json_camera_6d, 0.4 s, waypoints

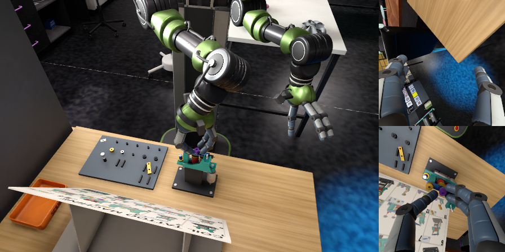R 18 58 653, 4 68 73, 95 -26 19, 14, tips 0 -16 145, 12 15 147, -12 15 146. L 339 21 713, 20 98 6, -21 -1 98, 126, tips 0 75 145, 12 -74 147, -12 -74 147. Base. Camera 1533, 1 -69 -72
{"right": {"position": [0.018, 0.058, 0.653], "rotation": [-0.318, -0.682, 0.659, 0.947, -0.259, 0.190], "gripper": 0.014, "thumb": [0.000, -0.016, 0.145], "index": [0.012, 0.015, 0.147], "middle": [-0.012, 0.015, 0.146]}, "left": {"position": [0.339, 0.021, 0.713], "rotation": [-0.956, 0.206, -0.207, -0.215, -0.014, 0.977], "gripper": 0.126, "thumb": [0.000, 0.075, 0.145], "index": [0.012, -0.074, 0.147], "middle": [-0.012, -0.074, 0.147]}, "base": [0.000, 0.000, 0.000]}

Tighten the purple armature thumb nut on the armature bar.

{"right": {"position": [0.019, 0.060, 0.652], "rotation": [-0.898, -0.322, 0.299, 0.439, -0.679, 0.589], "gripper": 0.009, "thumb": [0.000, -0.013, 0.145], "index": [0.012, 0.011, 0.147], "middle": [-0.012, 0.012, 0.146]}, "left": {"position": [0.339, 0.021, 0.713], "rotation": [-0.957, 0.207, -0.203, -0.211, -0.017, 0.977], "gripper": 0.126, "thumb": [0.000, 0.075, 0.145], "index": [0.012, -0.074, 0.147], "middle": [-0.012, -0.074, 0.147]}, "base": [0.000, 0.000, 0.000]}
